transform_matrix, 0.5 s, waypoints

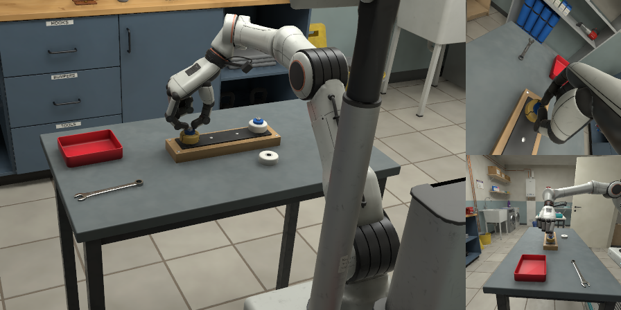R 689 134 73, 2 -1 -100, 0 100 -1, 0, tips 24 51 155, 26 79 156, 10 64 89, -14 61 79, -31 59 72. Camera -654 622 791, 79 -37 -49, -39 -92 6
matrix: -1.000 0.003 0.015 0.689 0.002 1.000 -0.009 0.134 -0.015 -0.009 -1.000 0.073; gripper: 0.000; thumb: 0.024 0.051 0.155; index: 0.026 0.079 0.156; middle: 0.010 0.064 0.089; ring: -0.014 0.061 0.079; little: -0.031 0.059 0.072

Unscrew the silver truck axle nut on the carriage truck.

matrix: -0.879 0.477 -0.005 0.688 0.477 0.879 -0.009 0.132 0.001 -0.010 -1.000 0.071; gripper: 0.004; thumb: 0.024 0.048 0.155; index: 0.026 0.082 0.156; middle: 0.010 0.063 0.090
